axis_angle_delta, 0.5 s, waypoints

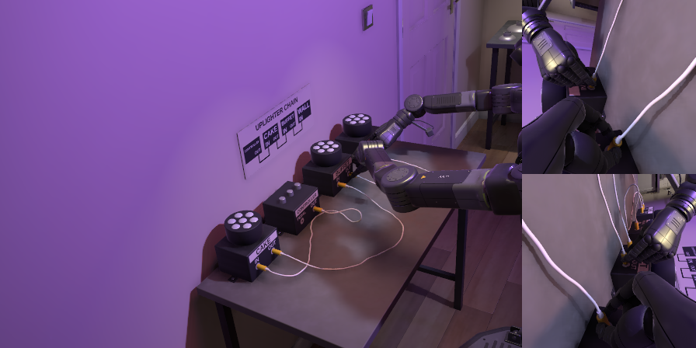R 662 -325 41, 66 2 -75, -2 100 1, 1, tips 16 35 124, 16 57 125, 7 45 63, -10 43 56, -22 42 51. L 664 -160 42, 65 1 -76, -1 100 0, 0, tips 17 -37 123, 19 -59 125, 6 -45 63, -10 -43 56, -22 -42 51. Base. Camera -81 1257 962, 56 -68 -48, -81 -57 -14

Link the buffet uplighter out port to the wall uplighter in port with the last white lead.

right position: 1.2 -0.1 0.2; rotation: 0.01 -0.80 -0.60 0.4; gripper: 0.0; thumb: 0.0 2.2 -0.9; index: 0.3 -2.4 -1.0; middle: 0.0 0.0 0.1; ring: 0.0 0.0 0.0; little: 0.1 0.0 0.1
left position: 1.1 0.4 0.1; rotation: 0.46 -0.85 -0.26 0.4; thumb: 0.1 -2.1 -0.9; index: 0.1 2.1 -0.9; middle: 0.0 0.0 -0.1; ring: 0.0 0.0 0.0; little: 0.0 0.0 0.0
base: 0.0 0.0 0.0
